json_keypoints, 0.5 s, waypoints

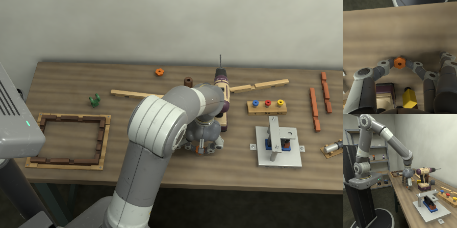R 488 138 25, -1 1 -100, -62 79 2, 26, tips 0 -26 175, 30 105 172, 0 23 178, -30 105 172. Base. Camera -69 -349 1282, 38 43 -82, 74 -67 -1
{"arm": {"points": [489.4, 136.8, 144.7, 501.9, 120.3, 24.3, 473.6, 156.3, 25.2], "thumb": [0.0, -26.1, 175.2], "index": [30.3, 105.0, 171.6], "middle": [0.0, 23.1, 177.8], "ring": [-30.3, 105.0, 171.6]}, "base": [0.0, 0.0, 0.000]}

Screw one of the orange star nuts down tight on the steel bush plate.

{"arm": {"points": [489.2, 136.1, 239.8, 497.1, 125.5, 119.6, 478.0, 149.8, 120.1], "thumb": [0.0, -3.6, 166.7], "index": [30.3, 99.2, 174.4], "middle": [0.0, -11.7, 162.0], "ring": [-30.3, 99.2, 174.4]}, "base": [0.3, 0.0, 0.000]}
